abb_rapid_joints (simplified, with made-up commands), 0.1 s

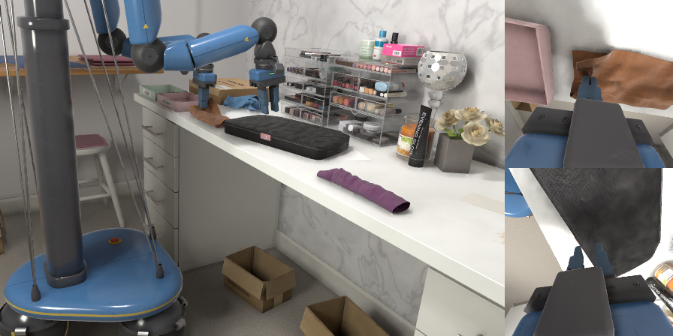R joints 18 -2 112 3 -101 -108, 439 -323 862, 17 0 -99, 99 1 17, 25. L joints -19 1 96 -2 -98 19, 424 103 792, 0 3 -100, 0 -100 -3, 2. Torso joints 707. Base. Camera -310 -1421 1126, 51 80 -32, 85 -52 6
T_ROB_R: MoveAbsJ [18.5,-1.6,111.7,3.1,-100.8,-108.1], v10, fine, tool0;
T_ROB_R: g_MoveTo 25.0;
T_ROB_L: MoveAbsJ [-19.1,1.3,96.4,-1.8,-98.4,19.1], v10, fine, tool0;
T_ROB_L: g_MoveTo 2.4;
Set_torso [707.0];
Set_base [0.0,0.0,0.0];

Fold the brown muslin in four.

T_ROB_L: MoveAbsJ [-18.4,1.0,94.7,-0.8,-96.2,18.5], v80, fine, tool0;
T_ROB_L: g_MoveTo 0.0;
Set_base [0.0,0.1,0.0];
